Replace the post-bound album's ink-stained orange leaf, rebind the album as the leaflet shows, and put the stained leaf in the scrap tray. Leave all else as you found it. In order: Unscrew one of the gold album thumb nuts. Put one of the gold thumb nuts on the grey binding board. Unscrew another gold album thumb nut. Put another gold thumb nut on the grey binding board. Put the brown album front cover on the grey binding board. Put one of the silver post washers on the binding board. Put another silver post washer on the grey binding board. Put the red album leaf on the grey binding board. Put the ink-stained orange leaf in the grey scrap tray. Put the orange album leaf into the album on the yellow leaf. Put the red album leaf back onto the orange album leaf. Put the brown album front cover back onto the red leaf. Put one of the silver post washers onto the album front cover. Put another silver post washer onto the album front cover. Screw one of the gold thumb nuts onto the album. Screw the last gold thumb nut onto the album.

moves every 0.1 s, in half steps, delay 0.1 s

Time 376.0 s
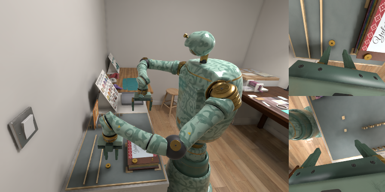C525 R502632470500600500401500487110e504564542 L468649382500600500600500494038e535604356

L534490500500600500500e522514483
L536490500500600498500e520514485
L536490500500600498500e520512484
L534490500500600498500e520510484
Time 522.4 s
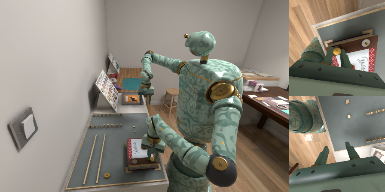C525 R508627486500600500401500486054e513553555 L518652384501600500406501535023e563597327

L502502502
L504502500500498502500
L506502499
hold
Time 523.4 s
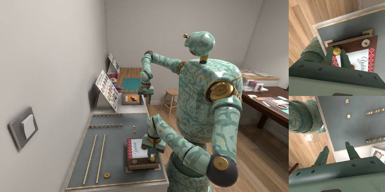C525 R507627486500600500401500486054e513553556 L518652384500600500406500534023e564596327

L502502504
L505502505
L505504507
L505504509
hold
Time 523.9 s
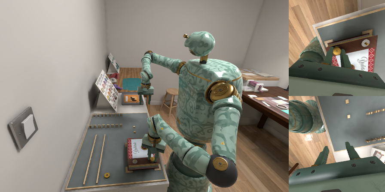C525 R508627486500600500401500486054e513553555 L518652384500600500406500533023e564596327

hold
L505504507502550500500
L505504507502600498500
L505504507502616498500
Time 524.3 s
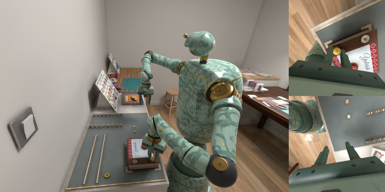C525 R508627486500600500401500486054e513553555 L518652384499600500417499556023e564597327

L505504507502616498500
L503504508502616498500e503516506
L503504510502618498500e503518508
L503504510502618498500e501514508
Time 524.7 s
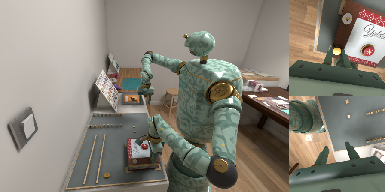C525 R508627486500600500401500486054e513553555 L519652384499600500490500600023e565598327

L503504510502618498500e501512508
L503504510500616498500e501514506
L503504510502616498500e503514506
L503504512502618498500
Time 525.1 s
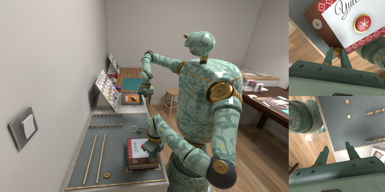C525 R508627486500600500401500486054e513553555 L518652384500600499571501571023e565600328

L503504512502618500500
L505504511504616498500
L505504511504618498500
L505504511502618498500e505520509
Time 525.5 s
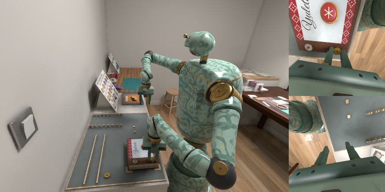C525 R507627486500600500401500486054e513553555 L518652384499600499600501491023e566602329

L505504511502618498500e505522511
L505504511504618498500e505516509
L505504511504616498500e505514507
L505504511502616498500e503516508
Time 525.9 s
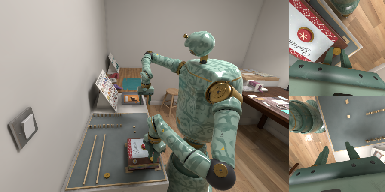C525 R507627486500600500401500486054e513553555 L518652384499600500556500417023e567605330

L507504511502618496500e503516510
L507504509502618496500e505518509
L507504509502618498500e505518509
L507504509502618498500e505518509
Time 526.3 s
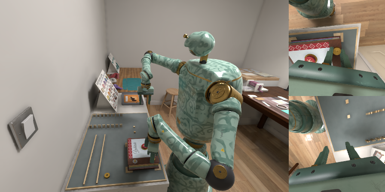C525 R507627486500600500401500486054e513553556 L518652384499600500471499404023e568607331

L507504509502616498500e505516511
L507504509502616498500e506518513
L505504509502610496500e506518513
L505504509502570496500e503512508
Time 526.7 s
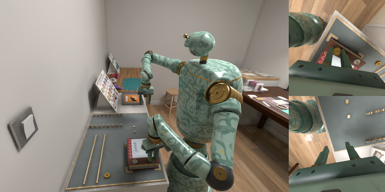C525 R507627486500600500401500486054e513553556 L518652384499600500408499460023e569610333

L505504507502524498500
hold
hold
L500498502500500500500
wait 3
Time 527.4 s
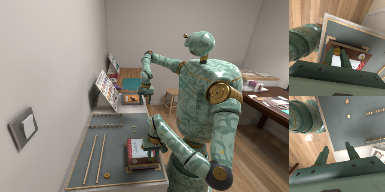C525 R508627486500600500401500486054e513553555 L518652384499600499402499479023e569611334

L500498500
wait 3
L504502504502452500514
L505502507502402500511
L505502505502386500500e495490495
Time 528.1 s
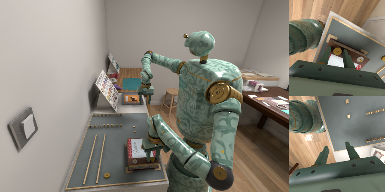C525 R508627486500600500401500486054e513553555 L519653385499600500411500455036e569611333

L502500502500384500500
L502500500500386500500
L502500502500384500500
L502498502500384500500e498492496
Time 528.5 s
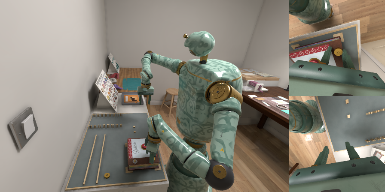C525 R507627486500600500401500486054e513553555 L519653385500600500477500403034e568608332

L502498500500384500500
L502500500500384500500
L500500500500384502500
L500498500500384502500e498492496
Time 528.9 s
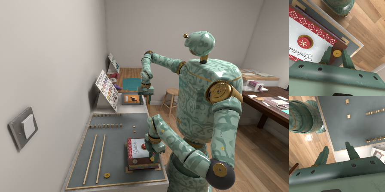C525 R508627486500600500401500486054e513553555 L519653385500600500562500421034e567605330

L500498500500384500500
L500498500500386500500
L500498500500386500500
L502500500500384500500e498494496
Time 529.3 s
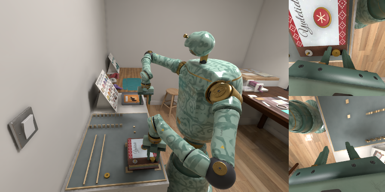C525 R507627486500600500401500486054e513553555 L519653385500600500600501497034e566603329

L502500500500384500500
L500498502500384500500
L500498500500384500500
L502498500502384500500
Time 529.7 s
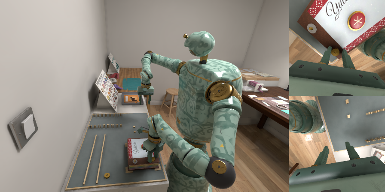C525 R507627486500600500401500486054e513553555 L519653385500600500565500576034e565601328

L502498500502384500500e502496498
L502498500500384500500
L502500502500384500500
L500500502500384500500
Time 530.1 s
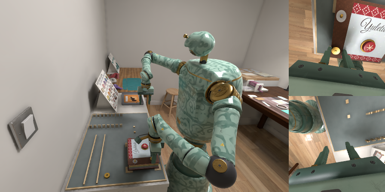C525 R507627486500600500401500486054e513553555 L519652385500600500482500598034e564599328

L500498500500402500466
L500498500500484500500
L500498500500572500500
L498498502502612500500e507514505
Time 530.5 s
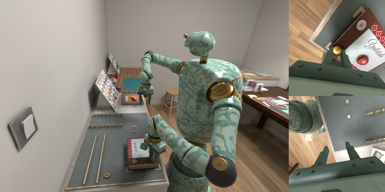C525 R508627486500600500401500486054e513553555 L519653385500600500448500585023e564597327

L498500504502618500500
L497500506502620500500
L497500508502622500500
L497500510502622502500
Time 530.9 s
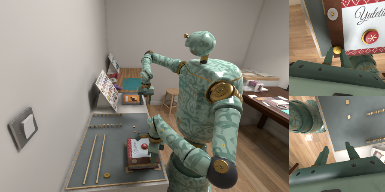C525 R508627485500600500401500486054e513553555 L519653384501600500533500595023e565599328

L499500510502620502500
L501500508502620500500e505516505
L501500508502620500500e505518507
L503500508502622500500e505514505
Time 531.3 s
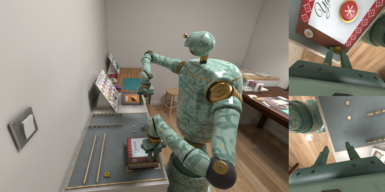C525 R507627485500600500401500486054e513553555 L518653384500600500594500533023e565601329

L505500509502620498500e503514506
L505500509502620498500e503514508
L507500507502620498500e505512505
L507500505502622498500e505512505
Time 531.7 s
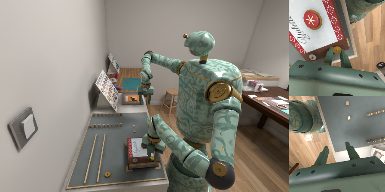C525 R507627486500600500401500486054e513553556 L518653385499600500585501447023e566604330

L506500503500622498500
L508500501500620498500
L508500499500620498500
L508500499500620498500e507516507
